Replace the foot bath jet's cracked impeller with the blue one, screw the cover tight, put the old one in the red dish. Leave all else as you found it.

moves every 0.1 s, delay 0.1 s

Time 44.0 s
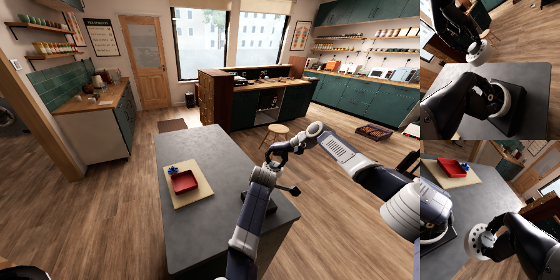C533 R575618383500600500430500571033t515522624i524571625m507570626r490543556l478541551e599567289 L554638354500600500460500408021t515471624i523436625m507435625r490460566l479461559e507609264

Lt500496500i500504500m500505500
Lt500495500i500505500
Lt500495500i500506500m500506500
Lt500496500i500506500m500506500
Lt500496500i500501500m500503500
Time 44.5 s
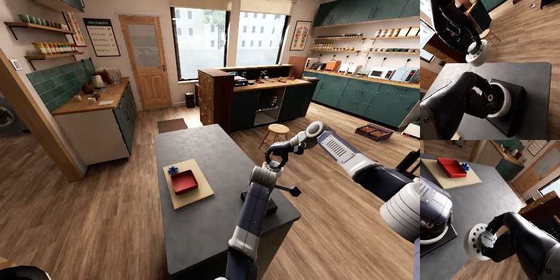C533 R575618383500600500430500571033t515522624i524571625m507570626r490543556l478541551e599567289 L554638354500600500460500408013t515467624i524440626m507439626r490460566l479461559e507609264

Lt500500499i500502499
Lt500496499i499504499m499503498r500500499
Lt501492497i499506498m499505497r500500497l500500497
Ll501500497
Li499506498m500505498r500500497
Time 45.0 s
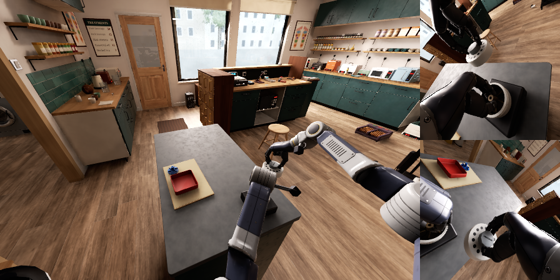C533 R575618382500600500430500571033t515522624i524571625m507570626r490543556l478541551e599567289 L554638354500600500460500408008t515465624i524442626m506442625r490460564l479461558e507609264

Lm500504499r500500497l501499498
Lt500496499i499505499m500503499l500500498
Lr500500497l500500498
L499498499l500500498
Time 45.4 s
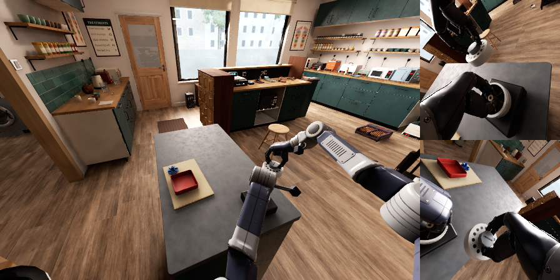C533 R575618382500600500430500571033t515522624i524571625m507570626r490543556l478541551e599567289 L554638354500600500460500408008t515465624i524442626m506442625r490460561l479460555e507609264

L499491499t501495499r500499498
Rt502527492m499488496 L499482499t501494498l500499499e507489502
L498473499t501493498r500499499l500499499
L496469500t501494498m500502499r499499499
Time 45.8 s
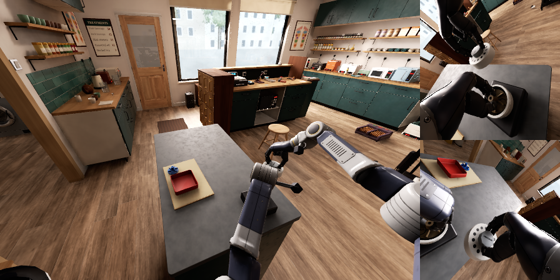C533 R575618382500600500430500571033t515522624i524571625m507570626r490543556l478541551e599567289 L554633354500600500460500408008t515466624i524443626m506443625r490459559l479460553e509607264

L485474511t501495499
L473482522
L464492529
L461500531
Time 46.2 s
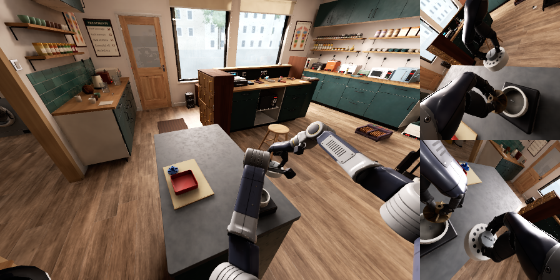C533 R575618383500600500430500571033t515522624i524571625m506570626r490543556l478541551e599567289 L546623361500600501460500408008t514466624i524443626m506442625r490459558l478459553e510603269

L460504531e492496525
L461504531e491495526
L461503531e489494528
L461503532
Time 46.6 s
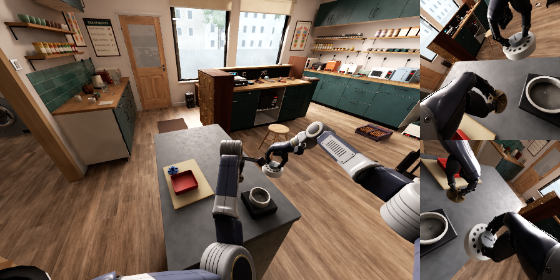C533 R575618382500600500430500571033t515522624i524571625m506570626r490543556l478541551e599567289 L529625376499600500460500408008t514466624i524443626m506443625r490459558l478459553e507602280

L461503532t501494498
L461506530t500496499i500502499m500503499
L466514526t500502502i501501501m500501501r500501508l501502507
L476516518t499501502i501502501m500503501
